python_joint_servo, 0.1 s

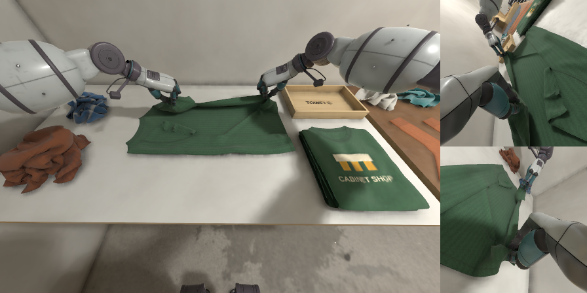R joints 123 51 -97 87 117 -45 -73, 858 -214 89, 38 2 -92, 2 100 4, 0, tips 21 40 153, 30 60 154, 6 61 154. L joints 116 59 -87 102 102 -43 -52, 789 207 102, 38 -3 -92, -15 98 -9, 0, tips 20 -45 154, 31 -62 155, 3 -60 154. Torso joints 352. Base. Head 0 52. Camera 235 0 494, 62 0 -79, 0 -100 0
right.servo_j([2.145, 0.894, -1.694, 1.518, 2.043, -0.791, -1.267])
right.gripper.move(0.000)
right.move_thumb(0.021, 0.040, 0.153)
right.move_index(0.030, 0.060, 0.154)
right.move_middle(0.006, 0.061, 0.154)
left.servo_j([2.021, 1.037, -1.518, 1.787, 1.775, -0.748, -0.912])
left.gripper.move(0.000)
left.move_thumb(0.020, -0.045, 0.154)
left.move_index(0.031, -0.062, 0.155)
left.move_middle(0.003, -0.060, 0.154)
torso.move(0.352)
base.move(0.000, 0.000, 0.000)
head.move(0.000, 0.908)

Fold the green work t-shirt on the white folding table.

right.servo_j([2.139, 0.946, -1.701, 1.611, 1.974, -0.711, -1.244])
right.move_thumb(0.026, 0.076, 0.139)
right.move_index(0.028, 0.037, 0.143)
right.move_middle(0.007, 0.051, 0.148)
left.servo_j([2.005, 1.079, -1.522, 1.859, 1.702, -0.683, -0.884])
left.move_thumb(0.026, -0.082, 0.138)
left.move_index(0.028, -0.037, 0.142)
left.move_middle(0.007, -0.049, 0.148)
